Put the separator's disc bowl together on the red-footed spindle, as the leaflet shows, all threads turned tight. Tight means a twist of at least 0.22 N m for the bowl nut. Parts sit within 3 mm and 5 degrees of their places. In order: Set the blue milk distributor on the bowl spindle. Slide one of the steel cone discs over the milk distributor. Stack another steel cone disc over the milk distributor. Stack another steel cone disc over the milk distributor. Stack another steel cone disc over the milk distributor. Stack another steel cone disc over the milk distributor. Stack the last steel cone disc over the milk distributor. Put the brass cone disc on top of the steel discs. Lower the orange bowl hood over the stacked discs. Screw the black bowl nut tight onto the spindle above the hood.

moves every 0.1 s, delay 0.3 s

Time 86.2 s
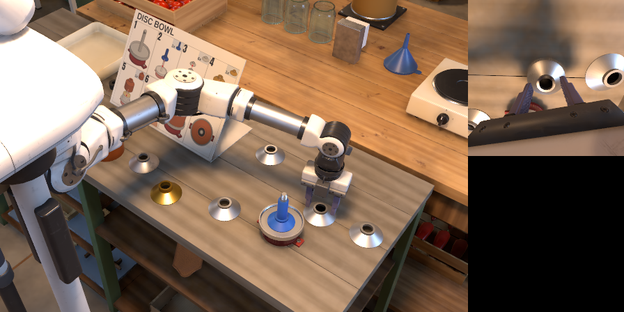C543 R558766485500600500592500461048e473694508

hold
R500501500
hold
hold
hold
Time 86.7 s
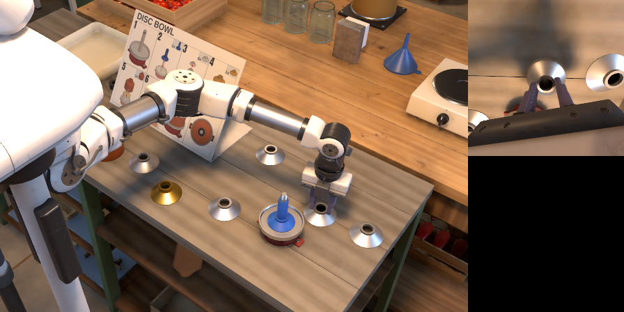C543 R559766484500600500592500461034e473694508

R500494500
R500484500
R500470500
R499460500
R498452499
R495449497e495479505
R488451493e491481507
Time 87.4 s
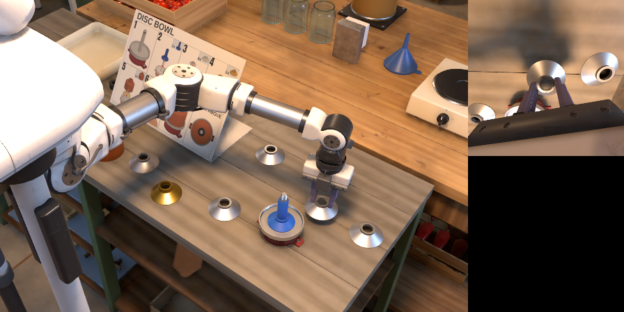C543 R558755485500600500592500461034e472689509

R480456488e487480509
R470468482
R462480478
R459490476
R461496478
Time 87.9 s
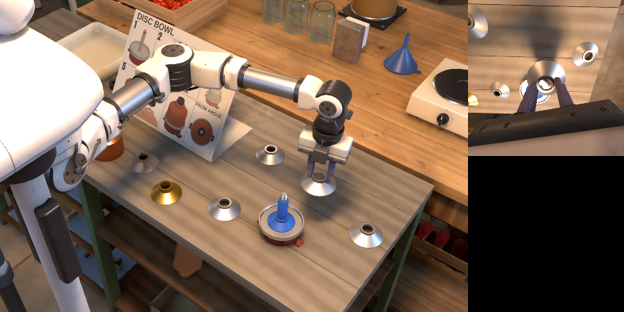C543 R550732480500600500592500461034e467678514

R471500483
R481502489
R491503494
R497502498499500500500
hold
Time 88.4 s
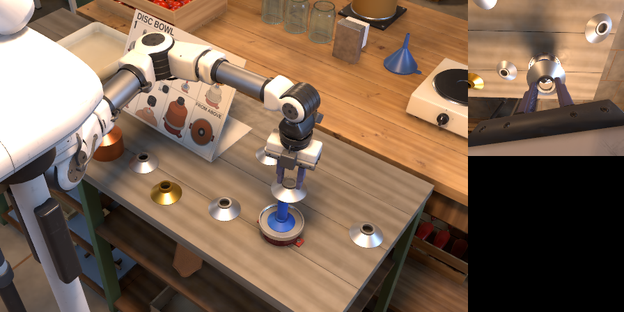C543 R533729470500600501592500461034e458677519

R500500500
hold
hold
R500508500
R499516500
R499523500
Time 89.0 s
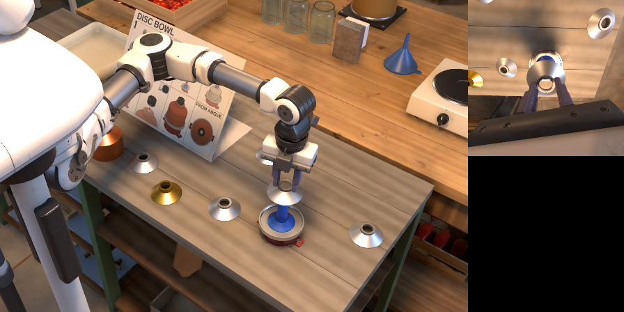C543 R532730469500600500592500461034e457677519

R500524500
R500521500
R500518500
R500520500
R500525500
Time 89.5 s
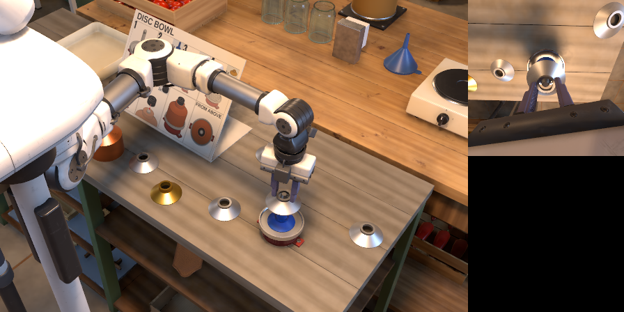C543 R532740469500600500592500461034e457682519

R500527500
R499526500501500500500
R499519500
R500512500
R500506500
